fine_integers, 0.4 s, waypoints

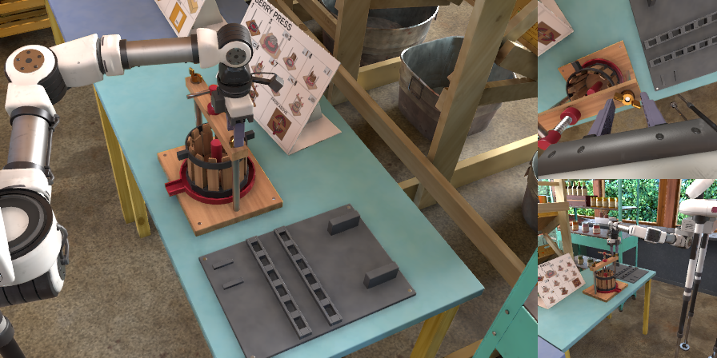R 694 262 265, 0 1 -100, -12 -99 -1, 45. Base. Camera 339 -625 1135, 31 61 -73, 91 -42 3
69446,26224,26452,-31280,1883,60,4459,0,0,0

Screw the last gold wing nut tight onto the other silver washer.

69454,26229,31369,-31281,1913,56,4459,4,18,1
